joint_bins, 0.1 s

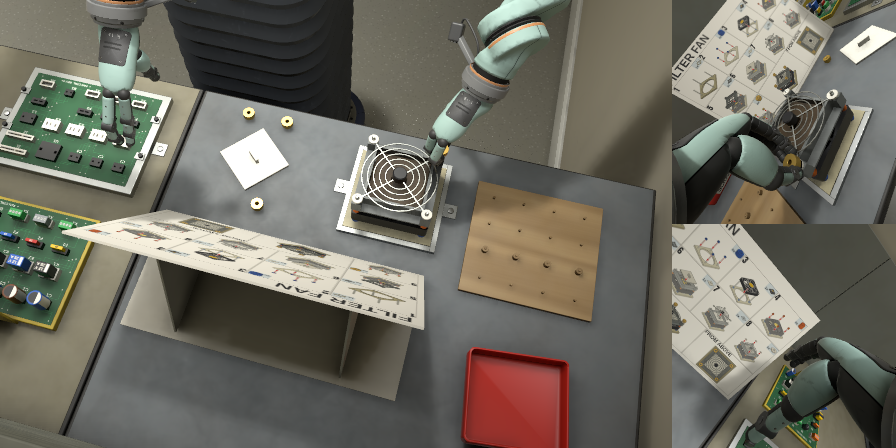R joints 121 25 -119 104 -126 59 -81, 462 15 244, 0 0 -100, 100 0 0, 81, tips 13 -10 103, 18 89 104, 3 90 105. L joints -3 91 -31 115 73 -25 18, 338 405 98, -1 0 -100, -92 39 1, 13, tips 13 -26 105, 20 -51 105, 6 -51 105. Torso joints 377. Base. Camera 843 373 933, -38 -10 -92, -25 97 0

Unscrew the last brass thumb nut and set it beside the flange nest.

128 129 128 128 128 128 128 255 128 128 128 128 128 128 128 128 128 117 111 147 137 106 93 177 1 128 128 128 128 128 128 128 128 128 127 128 128 128
